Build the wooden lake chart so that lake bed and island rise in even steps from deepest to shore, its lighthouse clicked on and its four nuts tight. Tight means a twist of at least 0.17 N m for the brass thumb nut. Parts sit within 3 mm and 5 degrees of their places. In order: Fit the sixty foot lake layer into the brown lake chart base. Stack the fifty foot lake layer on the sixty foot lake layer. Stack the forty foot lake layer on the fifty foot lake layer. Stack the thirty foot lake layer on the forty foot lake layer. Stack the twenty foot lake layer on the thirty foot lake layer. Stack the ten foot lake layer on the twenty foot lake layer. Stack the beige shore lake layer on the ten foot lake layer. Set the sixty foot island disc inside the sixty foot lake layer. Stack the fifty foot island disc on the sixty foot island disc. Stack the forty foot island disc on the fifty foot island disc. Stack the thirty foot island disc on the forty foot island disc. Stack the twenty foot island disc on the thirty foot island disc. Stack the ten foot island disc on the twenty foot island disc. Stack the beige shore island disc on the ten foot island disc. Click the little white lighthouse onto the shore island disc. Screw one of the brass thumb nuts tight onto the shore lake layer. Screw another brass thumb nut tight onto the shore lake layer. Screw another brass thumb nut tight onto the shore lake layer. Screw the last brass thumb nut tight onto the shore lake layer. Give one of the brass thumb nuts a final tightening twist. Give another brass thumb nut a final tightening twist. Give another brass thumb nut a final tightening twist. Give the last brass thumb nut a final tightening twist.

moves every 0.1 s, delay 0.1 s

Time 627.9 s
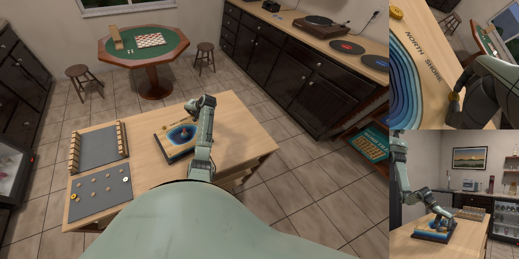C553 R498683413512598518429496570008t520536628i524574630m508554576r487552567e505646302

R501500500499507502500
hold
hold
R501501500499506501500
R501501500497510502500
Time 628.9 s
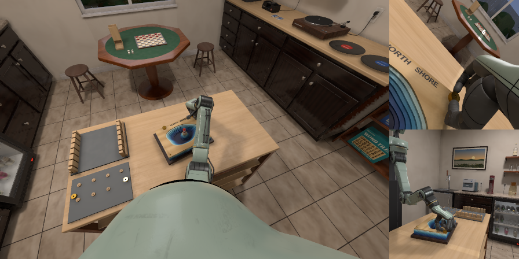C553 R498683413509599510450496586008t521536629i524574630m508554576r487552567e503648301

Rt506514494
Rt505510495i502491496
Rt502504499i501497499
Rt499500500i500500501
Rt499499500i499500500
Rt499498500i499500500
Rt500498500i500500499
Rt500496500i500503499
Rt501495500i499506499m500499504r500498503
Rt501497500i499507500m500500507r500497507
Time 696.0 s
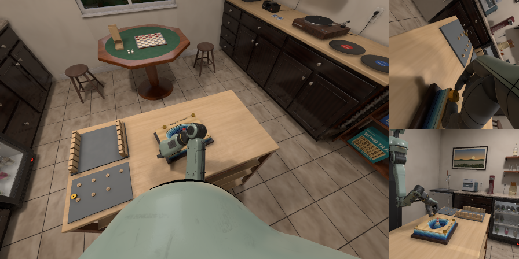C553 R465683343482593532408496460016t522532628i523581631m508552589r487549579e498664263

R499501500500501500500i501495500
Ri500495500
R500500500500502500500
R500501500500506500500t500502500
R501501500499512500500t500504500
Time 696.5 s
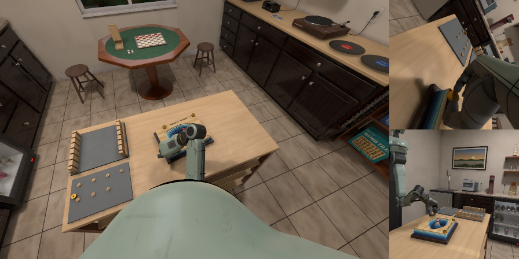C553 R464683344483593533407496463009t522535629i524575631m508552590r487549579e498664263

R501501500498523499500i500499500
R501501500497533499500t501499500
R500501500495538500500t502502499i501496499m500500498r500500499
R500501500492539501500t502505497i501493497m500499496r500500496
R501501501490537503500t501508497i501492497
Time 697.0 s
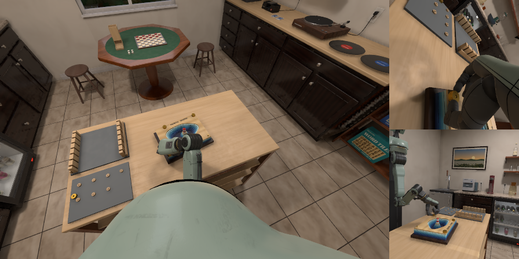C553 R465683344501596530401496516008t522536629i524574630m508552589r487549579e497666251

R502501501490536504500m500500496r500500496
R502501501491535505500t501508497m500500496r500500497
R502501500492535507500m500500496r500500497
R502501500493535508500m500500496r500501497
R502501500495534507500
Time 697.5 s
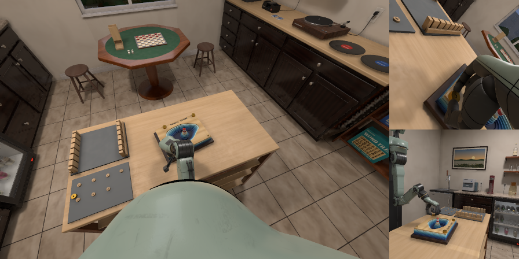C553 R466683343503600507439496579007t522537629i524574631m508552581r487549572e497666241

R501501499497533506500i502491496m500500496r500501497
R501501499498533505500
R501501498499532504500m500501497r500501497
R500501498500532505500
R500501498500532507500
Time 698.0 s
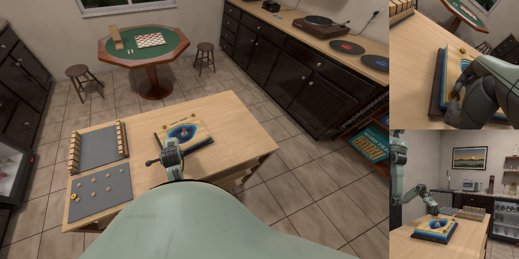C553 R466684342497600504492496600007t522537629i524574631m508552577r487550569e499666237

R500501498500531507500m500501499r499501499
R500501498501531507500
R500501498503532506500
R500501498503534506500
R499501498503535505500
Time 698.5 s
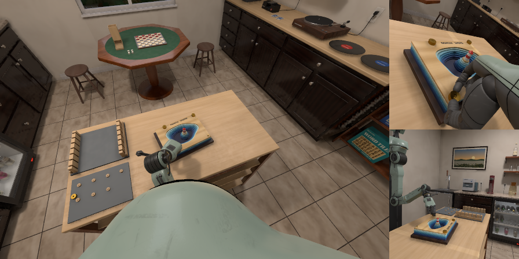C553 R466684342488598513551495586008t522537628i524574631m508554576r486552567e499666238

R499501499503536504500
R499501499503535502500
R499501499502529501500
R499500500501520501500
R499500500500510500500
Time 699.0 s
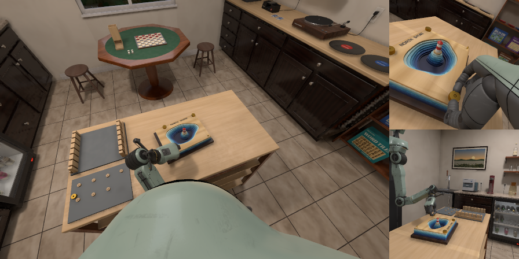C553 R466684342494597524591495541008t522537628i524574631m508554576r486552567e492666249

hold
Rt501505498i500494497
R500501500t501503499i500496498
Rt500502499
R500500500t500501500i501499500
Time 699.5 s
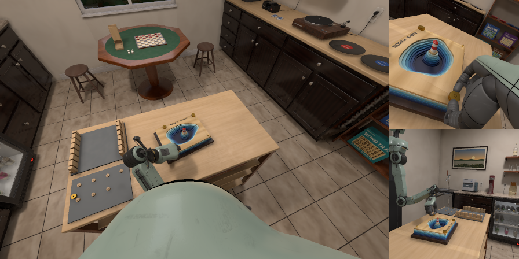C553 R466684342495597524593495536008t522536628i524574631m508554576r486552567e490665251

R500499501500499500500t499500500i501500500
Rt500499500i501501500
R500499500500498500500t500499500i500502500
R500498500500494500500t500498500
R500498500500488500500t500497501i499503500
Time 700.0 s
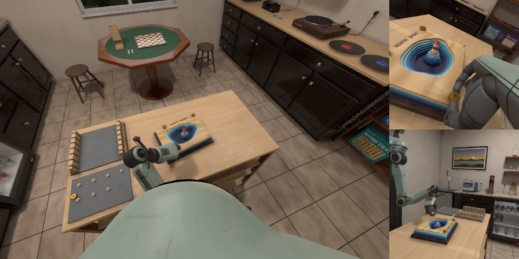C553 R466683342495597524592495539010t522535629i525576631m508554576r486552567e490665251

R501498500498478500500t500495500i498507499m500499503r500499503
R501499501497468499500m500500507r501498507
R501499501497464497500t500499500m500500507r501497508
R501499501497465496500t501501500i500500501m500500507r500498508
R501500501497466495500i500499500m500500506r500499505
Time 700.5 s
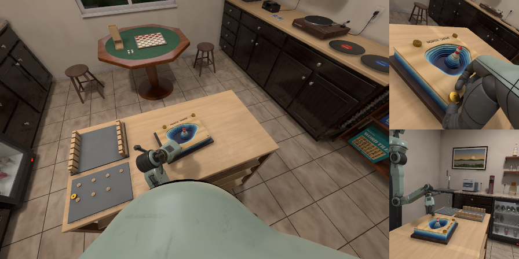C553 R465683342488598514560496580018t522531629i523583630m508553583r487549575e497666242

R500500501498467494500m500499505r500500503
R500500501499468493500m500500504r500500502
R500499501499468493500
R500499501500468494500m500500501
R500500501501469495500
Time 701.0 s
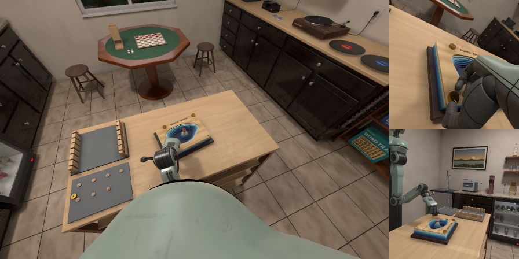C553 R466682342495600504502496600016t523532629i523582630m508553589r486548579e499666238

R500500501501469496500
R500500501501468495500
R500500501503467494500
R500500500504467494500
R499500500506466493500
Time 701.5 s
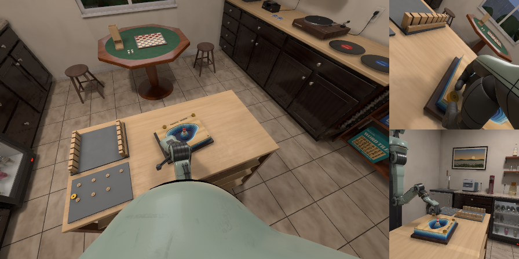C553 R466683343503600507443496582016t523532629i523582630m508552590r486548580e497666240

R499499500508466493500
R500500500509466493500
R500500500510465494500
R500500500510464497500
R500501499509463498500
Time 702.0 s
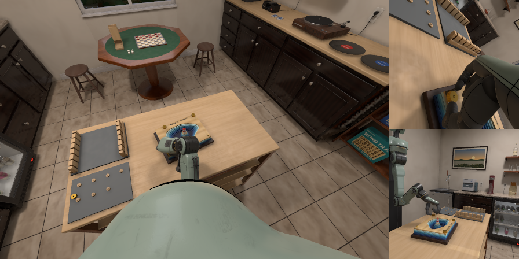C553 R466682343504596527404496529016t523532629i523582630m508552590r486548580e497666247

R500502500507462499500
R500503500505463500500
R500503501502470501500
R500502501499479500500
R500501500499489500500
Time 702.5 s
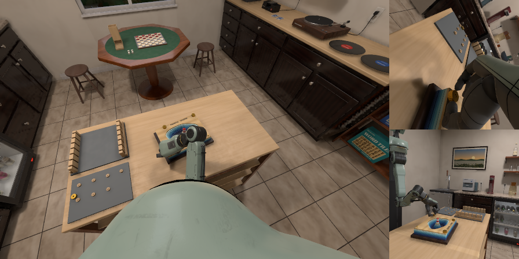C553 R465683344483593534406496465016t523532629i523582630m508552590r486548580e498664260

hold
hold
R499501500499501499500i500499500
R499501499t500504500i501496500
R499501499500501500500i501495500
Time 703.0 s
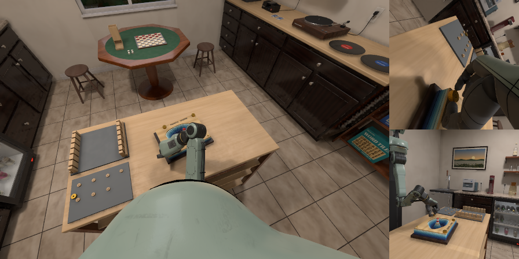C553 R464683344482593532408496460016t522532629i523581630m508552589r486548580e498664264

Rt500504500i500495500
R500501500500501500500i500495500
R500501500500502500500t500502500i500495500
R500501500500506500500t500502500
R500501501500511500500t500504500
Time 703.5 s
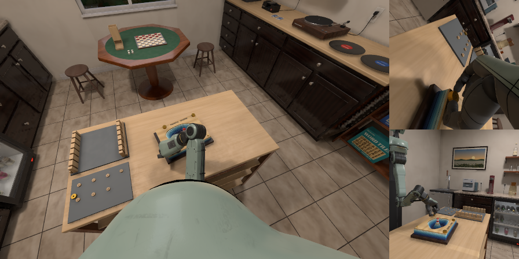C553 R464683343483593532407496463009t522535629i524574631m508552590r486548580e498664263

R501501500499521500500i500500499
R501502500498531499500t501505500
R501502500495536499500t501502499i500497499
R500501501493537501500t502504498i501493498m500500497r500501497
R500501502491537503500t501500499i500499500m500500499r501500500
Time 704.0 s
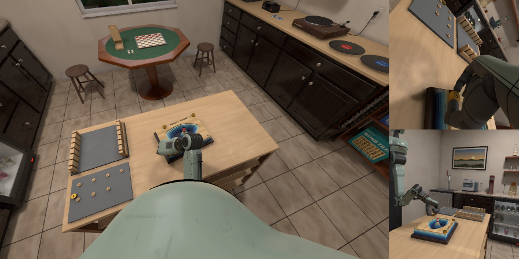C553 R465683343500595531401496513007t522537629i524575630m508553590r486548580e497666251

R501501501490536504500t501504498i501497498m500500498r500500499
R502501500490535505500t501508497i501494497m500500496r500500497
R502501500491535506500t501509497i501493497
R501501500493534507500t501508497i501492497m500500496r500500496
R501501499494533507500m500500496r500500497
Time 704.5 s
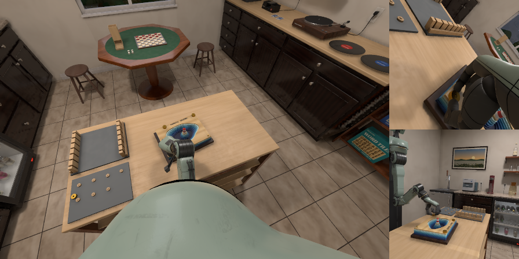C553 R466684343505599510431496573007t522537628i524575630m508553584r487549575e497666243

R501501499496533507500r500500497
R501501499498533505500m500500496r500501497
R501501499499532504500
R501501499499532505500m500500497r500501497
R501501499500531506500m500501497r500501497
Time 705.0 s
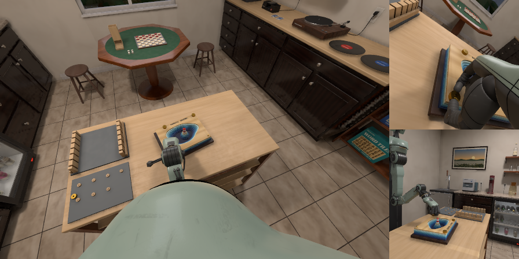C553 R466684342497600504487496599007t522537628i524575630m508553579r487550571e498666237

R501501499500524505500
R500501499500516503500
Rr500501499
R500501500500502501500
hold
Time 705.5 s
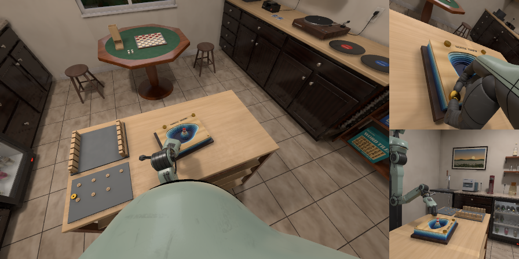C553 R466684342492600506519496598008t522537628i524575630m508554576r487551568e499666237

hold
R501500500500499500500t501505498i501494497
R501499500500498499500t500502499i500498499
Rt500499500i500501500
R500498500500498500500
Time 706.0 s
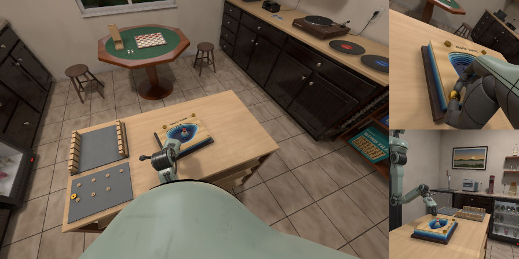C553 R466684342492600505518496598009t522537628i524575630m508554576r487551568e499666237

R500498500500495499500t500499500i500501500
R500498500500489498500t500499500i500501500
R500498500500479496500t500496500i500503500
R500499500500471494500t500496500i500504500
R499499501501468495500t500498500
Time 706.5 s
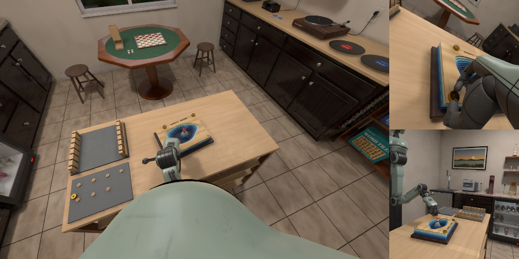C553 R466683342497600504494496600014t522534628i523579631m508554576r487551568e499666237

R499499501501468496500m500499504r500499503
R500499501502468496500m500499508r500497507
R500500501504467494500t500499500m500498509r500497508
R499500500505466493500m500500507r500498507
R499500500507466493500m500500505r500500505
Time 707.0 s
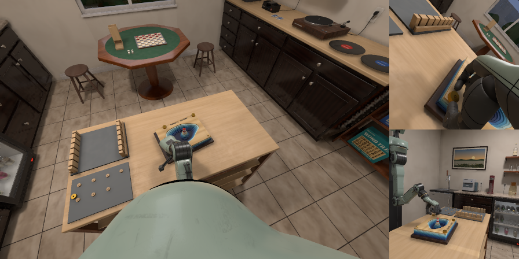C553 R466683342504600509436496577015t522532628i523581631m508552585r487548575e497666241

R500500500509466493500
R500500500510465494500m500500502r500500502
R500500500510465496500
R500503500509465498500m500500501r500500501
R499503500508467499500
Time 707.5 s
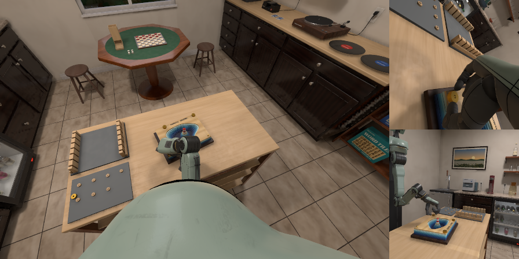C553 R465683343502596529402496520016t522531628i523581631m508552589r487548579e497666248

R499503500505474500500
R500502500502483500500
R500501500500492500500
R500500500500498500500
hold
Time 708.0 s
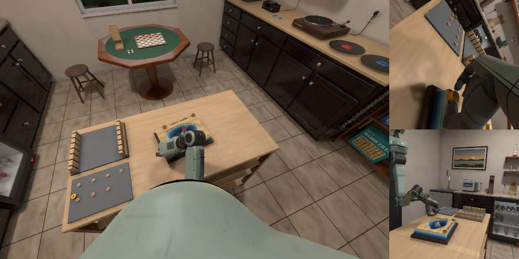C553 R465683343490593535401496484016t522532628i523581631m508552589r487548580e497665255

hold
R500501500500501500500t501502501i500497500
R499501500500502500500t500504501i500495500
Ri500495500
R499501500t500504500i500495500
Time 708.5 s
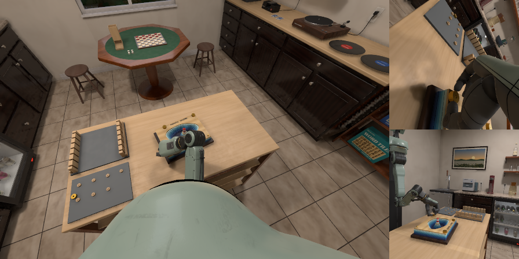C553 R465683343491593535401496486012t521533629i523578631m508552589r487548580e497665255

Rt501503500i501494500
hold
Rt501503500i501494500
Rt500504499i500494499
R500502500499502500500i500494499
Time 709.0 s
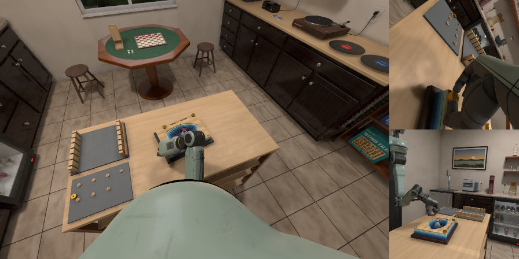C553 R465683343491593535401496486009t522535629i524573632m508553590r487548580e497665255

R500502500499504500500t500505499i500494499
R501503501499508500500t500501500i500498499
R501503501498513500500t501509496i502490494m500500498r500500498
R500503501497515499500t503518492i504482489m500499496r500500496
R500503500497514500500t503524488i505476485
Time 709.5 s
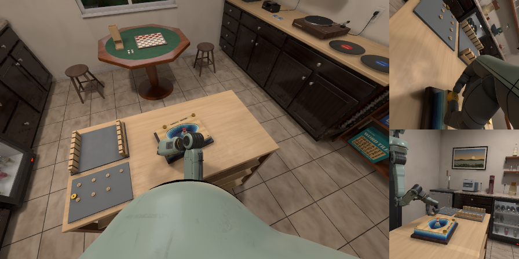C553 R465683344496594534400496501007t521536629i524572631m508553589r487548579e497666252

R500502500498511500500m500500496r500500496
R500502500498508500500m500500496r500500497
Rt504524487m500500496r500500497
Rm500500496r500501497
hold
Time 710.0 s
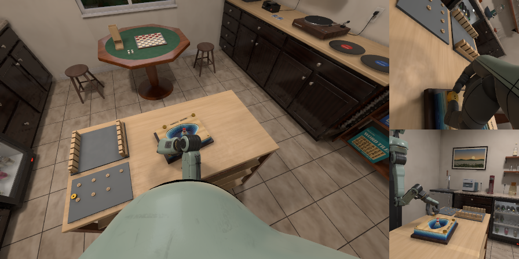C553 R465683344501595531401496516007t521536629i524572632m508552582r487548573e497666249

Rm500500496r500501497
R500503499500501500500
R500503499499503500500m500500497r500501497
R500503499498507500500
R500503499497512501500m500501498r500501498
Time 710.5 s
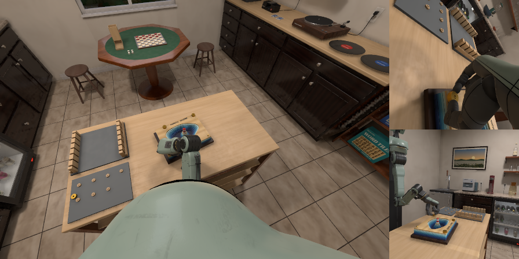C553 R465683344502595530402496519007t522536629i524572632m508552577r487550569e497666249

R500503499496515501500
R500503499496513501500
R500503499497509501500
R500503499498505500500
hold
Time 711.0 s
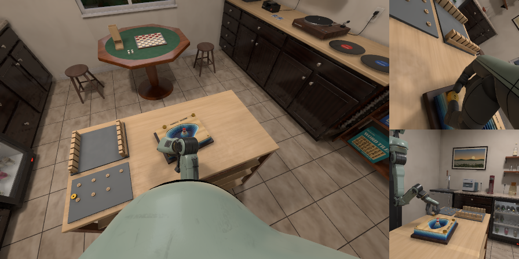C553 R465683344505597524408495539008t521536629i524573632m508553576r487551567e496666246

hold
R500503499498503500500
R500503499497507501500
R499503499496512502500
R499503499495515502500
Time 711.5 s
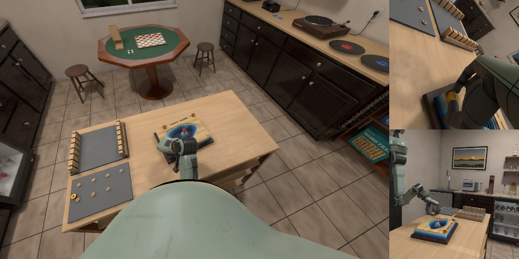C553 R465683344506598521411495546008t521536629i524573632m508553576r487551567e496666246

R499503498495513502500
R499503498497509501500
R499503498498505500500
R499503498499502500500
hold
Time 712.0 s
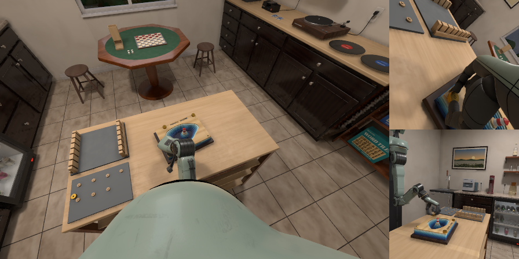C553 R465683343506599515420496560008t520536629i524573632m508553576r487551567e496666244

hold
R500502499t503513494i502487493
R500501499499499499500t500500501i500499500
R501500499t500499500i500501500
hold
R501500501500500500500t500499499
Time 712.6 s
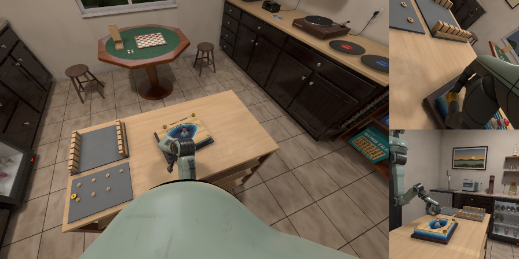C553 R466683343506599515420496559009t519535630i524574632m508553576r487551567e497666245

R501500501501499500500t500498500i500500499
R500500500502495499500t501494500i500504499m500500501r500500501
R500499499503488498500t502493500i499509499m500499506r500498506
R500498500506478497500t502497500i498508499m500498509r500497508
R500499500509469497500t502501499i499503499m500499509r500498508
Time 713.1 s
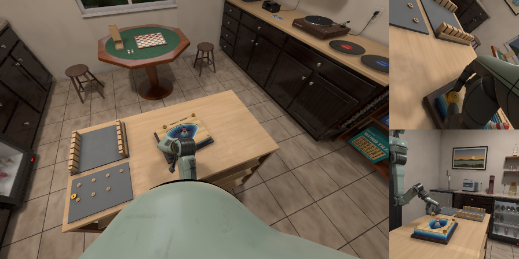C553 R466683343507598518414496552017t520530629i524579631m508553578r487550569e497666245

R500502499510465498500t501503500m500500507r500500506
R500503499509465499500r500500504
R499502500506472499500i500499500m500501503
R499502501503481500500
R500501500500490500500r500500501
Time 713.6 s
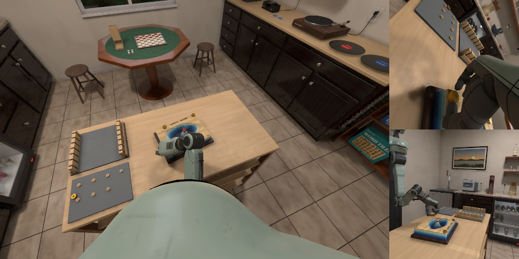C553 R465683344494593535400496494017t522531629i523582630m508552588r487548579e497665253

hold
R500501500500500500500
hold
hold
Rt500501500i500499500
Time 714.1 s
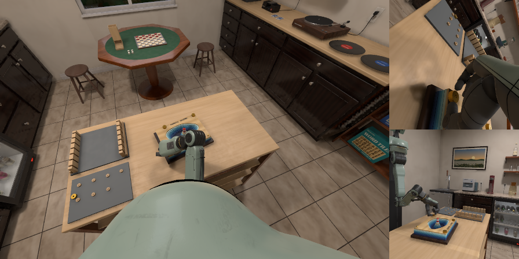C553 R465683344491593535401496485016t522531629i523582630m508553589r487548580e497665255

R499501499499501500500t501504500i501495500
R499501499499502500500
Rt501504500i501495500
Ri500495500
Ri500495500
Rt500503500i500495500
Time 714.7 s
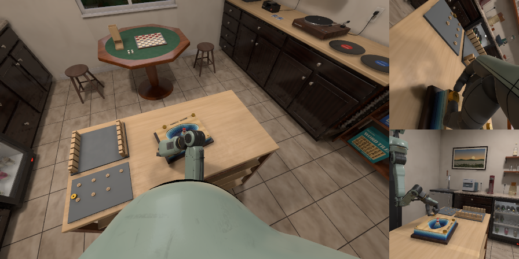C553 R465683343491593534401496487010t522535629i524575631m508553589r487548580e497665255

R500502500t500504500i500495500
R500502500500501500500t500505500i501495500
R500502500500504500500i501494500
R500502500499509500500t500505499i501494499
R500503500498513500500i500493499
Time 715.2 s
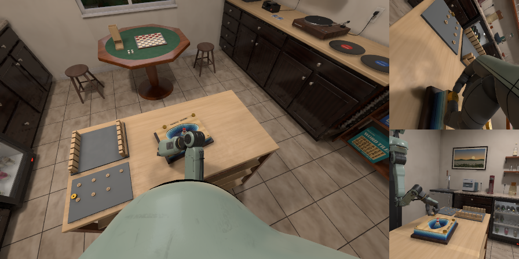C553 R465683343493594534400495493008t521536630i524572632m508553590r487548580e497665253

R500504501497514500500t501504498i501494497
R501504501497514500500t502514494i502486492m500499497r500501497
R501504501498511500500t504523489i505478486m500499496r500500496
R501503501499508500500t504525487i505475484
Rm500500496r500500497
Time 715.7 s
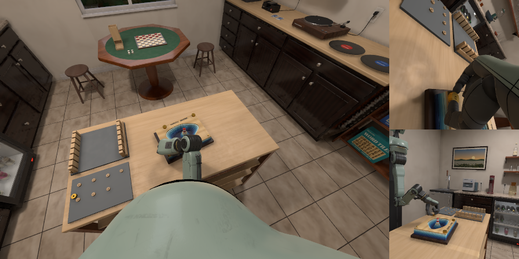C553 R465683343500595531401496515007t520536629i524572632m508552586r487548576e497666249

Rm500500496r500500497
Rm500500496r500500497
Rm500500496r500501497
Rm500500496r500501497
R501503500499502500500
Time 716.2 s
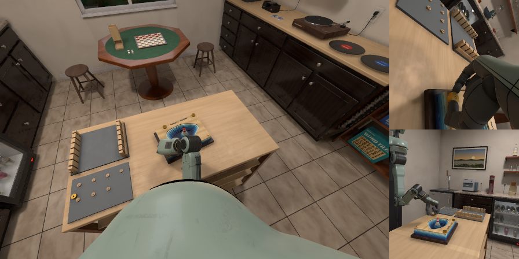C553 R465683343501595531401495516007t521536630i525572632m508552581r487549572e497666248

R500503500498505500500m500500497r500501497
R500503500497508500500
R500503500497510500500i504476485m500501498r500501498
R500503501497509500500m500501498r500501498
R501503501498507500500
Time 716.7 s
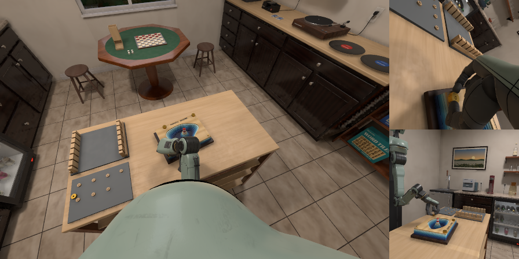C553 R465683343504596527404496529008t519536630i525572632m508553577r487551568e497666247

R501503501499504500500
hold
hold
R501503501499503500500t508525486m500501500r500501500
R501503501498505500500
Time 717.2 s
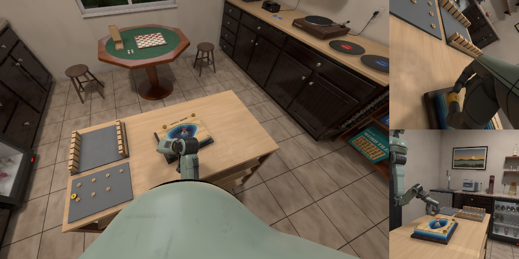C553 R465683343504596526406495533008t518536630i524572632m508553576r487551567e497666246

R500503501497508501500
R500503501496511501500
R501503501496510501500
R501503501497507501500
hold
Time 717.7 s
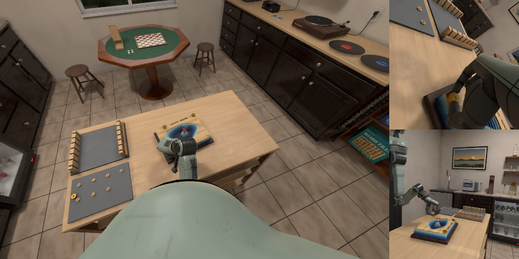C553 R465683343506598520412496547008t519536630i524572632m508554576r487552567e497666245

hold
R500503501499505500500
R500503501497509501500
R500503501497510502500
R501503501497509502500
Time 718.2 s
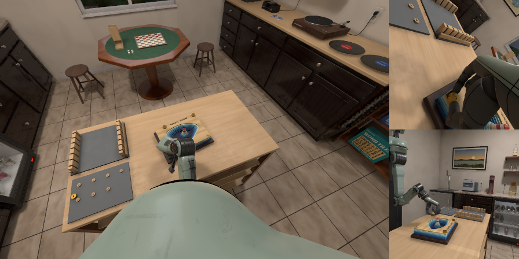C553 R465683343506598517417496555008t519536630i524572632m508554576r487552567e496666245

hold
R500503500499502500500
Rt509526486i504476486
hold
Rt507520490i503481490
R500503500t502507497i500493497
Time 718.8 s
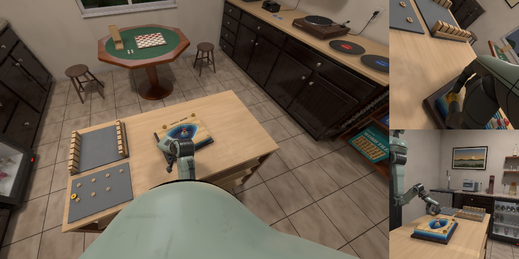C553 R465683343506599515420496560008t519536630i524572632m508554576r487552567e497666244

Rt499500500i499500500
Rt499499500i500501500
Rt500498500
Ri501501500
Rt502497499i499505499m500499506r500498505
Rt503495500i499507499m500498509r500496508
Rt503497499m500498509r500497509
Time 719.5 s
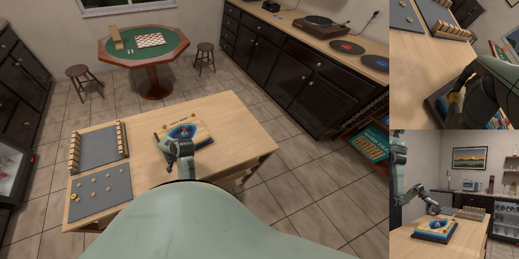C553 R465684343506599514420496560013t519532629i524576631m508553579r487551570e497666244

Rt502500500m499500507r500499507
Rm499500505
Rr500500503
Rm500500502
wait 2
Rt500498500i499502500
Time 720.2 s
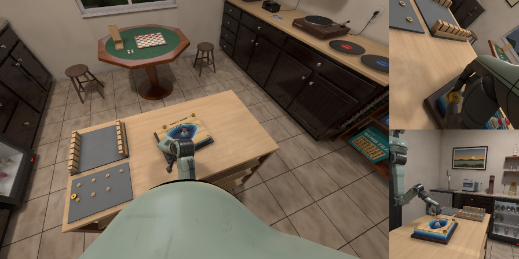C553 R465684343506599514420496561016t522531629i523581630m508552589r487548580e497666244

R500500500500501500500
hold
R500500500500500500500
R500498500
R499496500500499500500
R496491499t501500500
